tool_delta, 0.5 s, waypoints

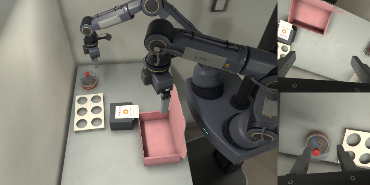R -240 904 977, -1 100 0, 35 0 -93, 50. L 46 610 505, 0 100 0, 35 0 -94, 110. Base. Camera 1085, -1 76 65, 100 1 0

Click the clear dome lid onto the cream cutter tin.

R501501499500500500500 L500500500500500500500 B500500500
